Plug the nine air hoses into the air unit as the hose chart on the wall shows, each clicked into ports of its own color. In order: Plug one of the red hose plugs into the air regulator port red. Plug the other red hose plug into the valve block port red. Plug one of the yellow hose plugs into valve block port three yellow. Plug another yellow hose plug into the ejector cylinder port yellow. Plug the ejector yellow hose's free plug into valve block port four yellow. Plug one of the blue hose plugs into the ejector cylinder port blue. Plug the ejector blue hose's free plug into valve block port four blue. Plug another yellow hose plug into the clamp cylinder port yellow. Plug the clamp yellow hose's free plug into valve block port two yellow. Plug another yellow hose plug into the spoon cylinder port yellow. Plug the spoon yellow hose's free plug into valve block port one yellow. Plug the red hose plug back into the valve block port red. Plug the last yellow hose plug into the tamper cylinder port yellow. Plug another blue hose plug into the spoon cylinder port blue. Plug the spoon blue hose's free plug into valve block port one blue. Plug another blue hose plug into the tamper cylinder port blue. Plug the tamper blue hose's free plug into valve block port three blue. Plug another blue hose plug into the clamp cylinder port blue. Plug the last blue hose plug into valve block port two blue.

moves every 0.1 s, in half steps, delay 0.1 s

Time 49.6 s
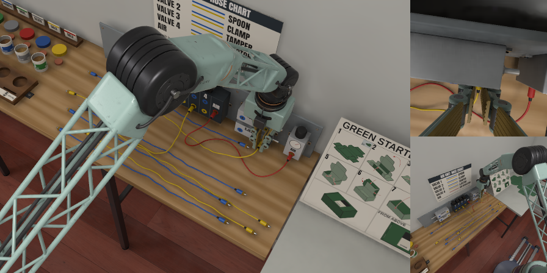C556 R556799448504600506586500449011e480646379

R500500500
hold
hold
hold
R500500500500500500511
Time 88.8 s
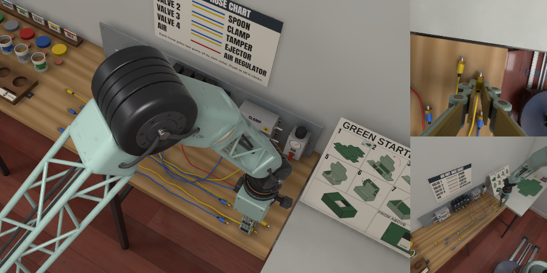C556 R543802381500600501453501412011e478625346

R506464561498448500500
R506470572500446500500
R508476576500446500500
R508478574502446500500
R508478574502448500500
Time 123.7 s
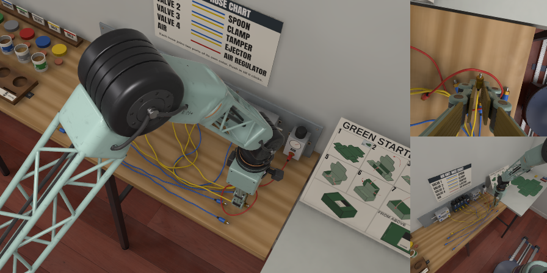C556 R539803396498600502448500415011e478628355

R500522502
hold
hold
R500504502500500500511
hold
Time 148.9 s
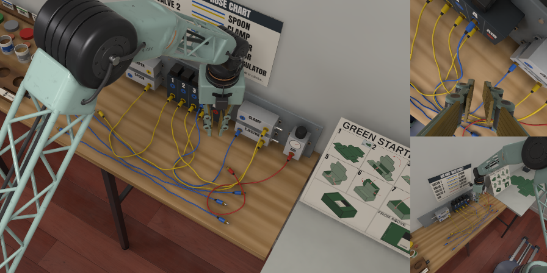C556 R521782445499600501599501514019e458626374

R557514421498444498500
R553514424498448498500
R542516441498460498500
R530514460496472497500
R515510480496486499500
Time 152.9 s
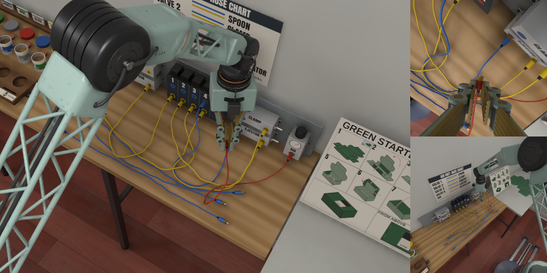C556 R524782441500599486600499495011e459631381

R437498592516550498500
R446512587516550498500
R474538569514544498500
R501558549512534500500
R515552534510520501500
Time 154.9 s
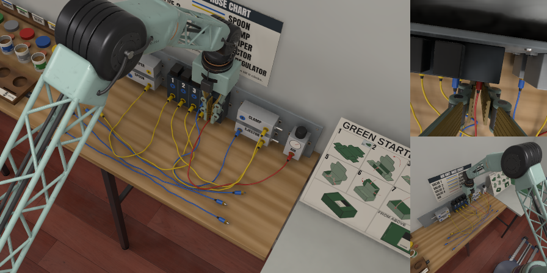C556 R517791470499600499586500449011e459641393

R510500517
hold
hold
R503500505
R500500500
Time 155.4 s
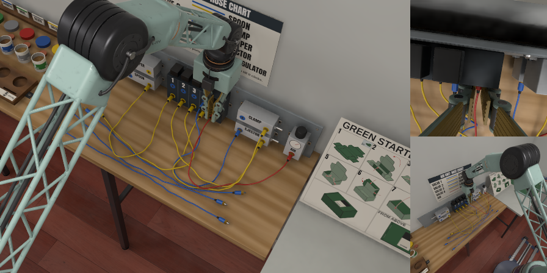C556 R517791471500600499586500449011e459641394

R500500498
R498500498
hold
hold
hold
R500498500500500500510
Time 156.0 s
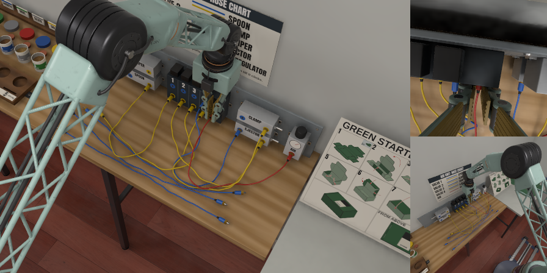C556 R517792471500600500586500449011e458640393

R500498500500500500508
hold
hold
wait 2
R495482491500500500503
R484460482500496500500
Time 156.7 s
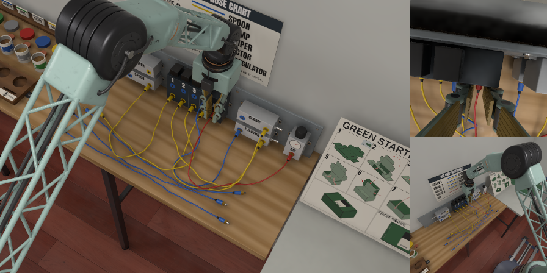C556 R517790471500600500586500449020e458639392

R462444471500484500500
R435446471500472502500
R403466489498462502500
R379486512498454500500
R369508527496452499500
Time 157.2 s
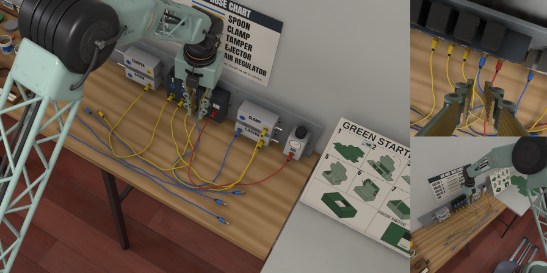C556 R497780467501600501596499474022e444626386

R367516526498452502500
R369528527497452504500
R371536527497452504500
R373540527499452504500
R373540525499454504500
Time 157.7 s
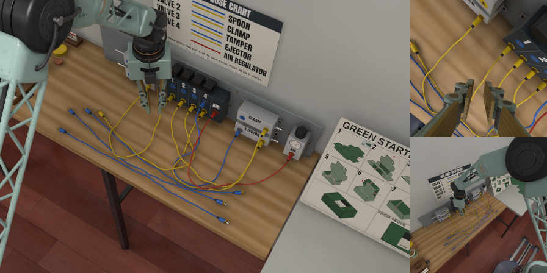C556 R463787474502600500598498517022e427624393

R373540525499454504500
R373540525499454504500
R384536525501456504500
R398532520501462504500
R423524516501472504500
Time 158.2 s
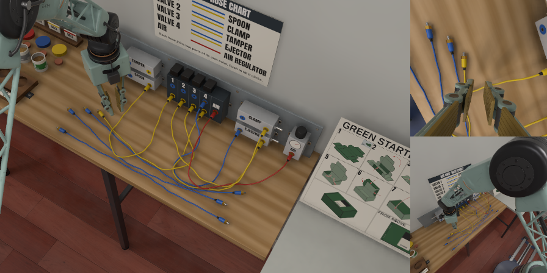C556 R432797480502600499584499554022e411627401

R446518513501482504500
R471510506
hold
hold
hold
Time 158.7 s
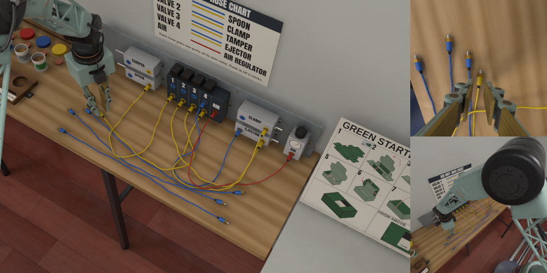C556 R425799481500600500579500561022e408628403

R502520500
R502538500
R502544502
R500530500
R500514500
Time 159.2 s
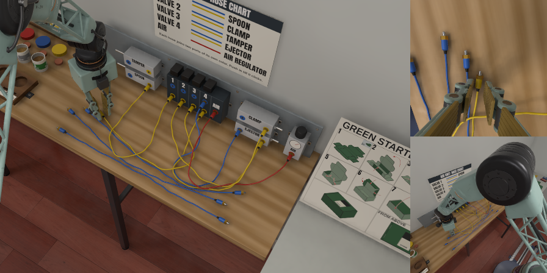C556 R425807481500600500579500561022e409632407

hold
hold
R500502500500500500478
hold
hold
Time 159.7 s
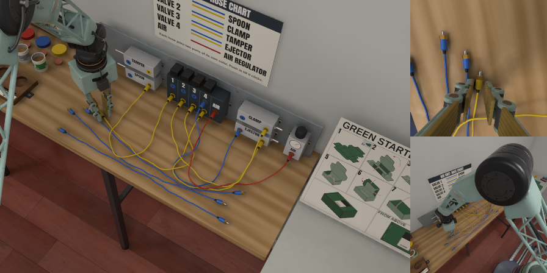C556 R425807481500600500579501561021e409632407

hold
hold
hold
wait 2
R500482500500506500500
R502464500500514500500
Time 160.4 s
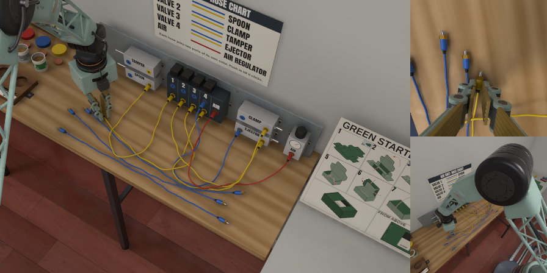C556 R425807481500600500580500560011e409632407

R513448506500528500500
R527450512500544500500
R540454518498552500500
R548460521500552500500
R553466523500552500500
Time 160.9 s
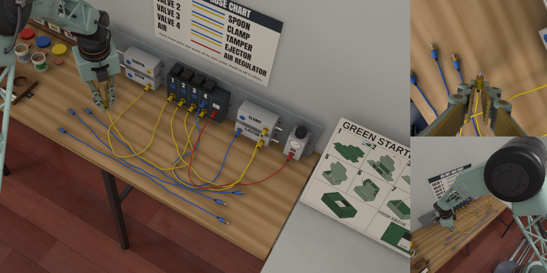C556 R432795484500600500595500530012e412628402

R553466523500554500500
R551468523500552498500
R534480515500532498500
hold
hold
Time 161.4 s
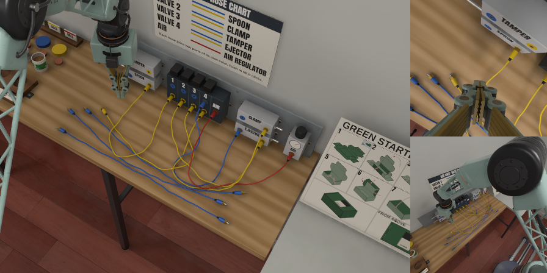C556 R443787489499600500600501491000e417628401

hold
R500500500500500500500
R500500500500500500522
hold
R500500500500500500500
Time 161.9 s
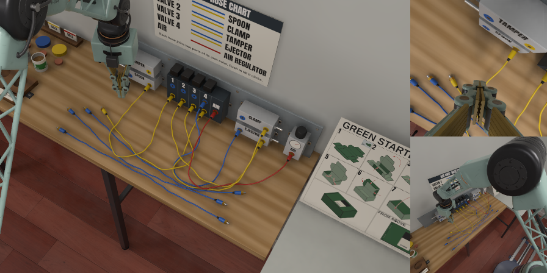C556 R443788489500600500600500491004e417628401

R500500500
hold
hold
hold
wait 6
R485512494
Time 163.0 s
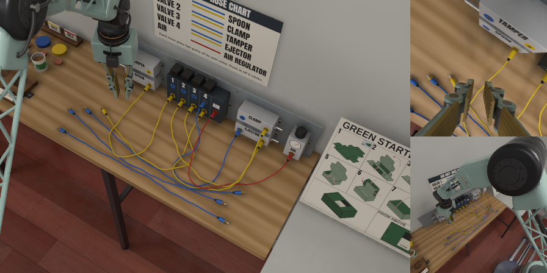C556 R443787489500600500600500491022e417628401

R471522490500498500500
R465528489500484500500
R469524490500468500500
R471522490500456500500
R471520490500450500500
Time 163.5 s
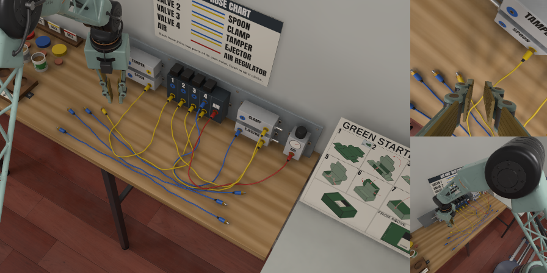C556 R436793486500600500600500507022e413629403

R471520490500448500500
R473522490500448500500
R475520493500454500500
R477520493500464502500
R484510496500480502500
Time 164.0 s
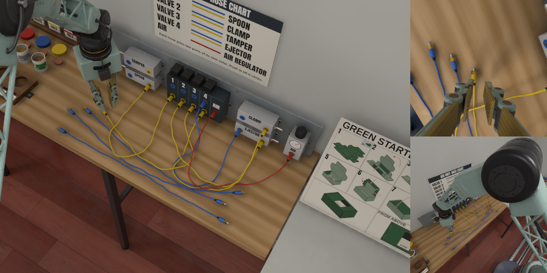C556 R429799484500600500587500550022e410630404

R494504497
hold
R500500500
hold
hold
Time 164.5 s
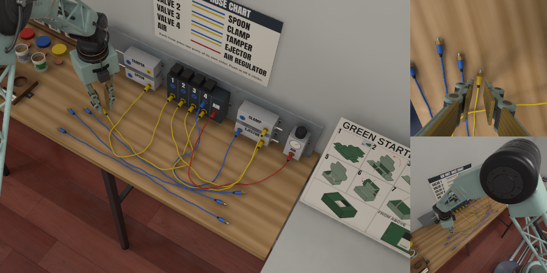C556 R427800484500600500584500555022e410630404

R500518500
R500536502
R500542502
R500530500
R500514500
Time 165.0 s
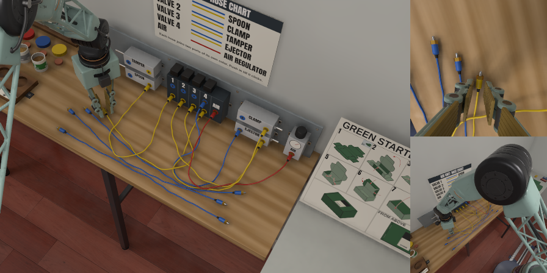C556 R427807484500600499584501554022e410634408

hold
hold
R500500500500500500478
hold
hold
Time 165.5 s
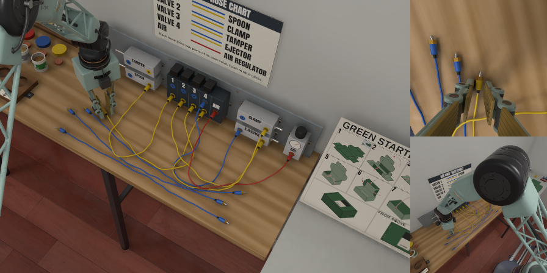C556 R427807484500600500584501554012e411634409

hold
hold
hold
R500478500500508500500
R504458501500518500500
R518444504500534500500
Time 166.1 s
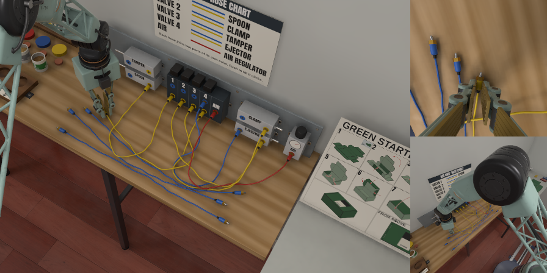C556 R427805484500600500586500551011e410631406

R535450513500548500500
R548454519498556500500
R556456522498558500500
R560460522500558500500
R560462520500556500500
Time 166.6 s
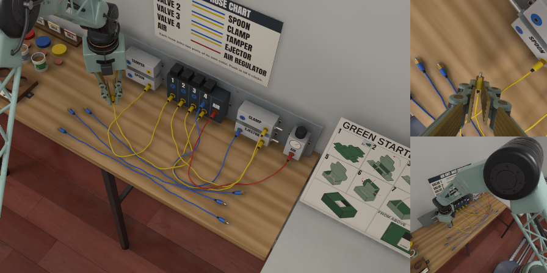C556 R438792488499600499600501507011e416629403

R558462522500556498500
R557464524500556498500
R556470530500556498500
R553482538500550498500
R539496540500530498500
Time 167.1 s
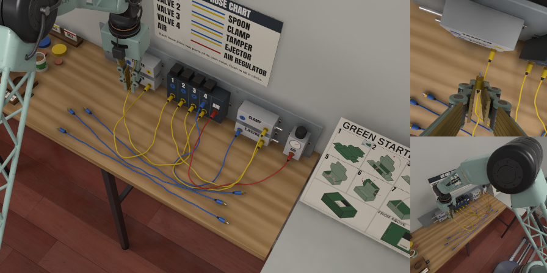C556 R453782495499600500590501457011e423632403

R526502534
R513504522
R505502509502500498500
hold
hold
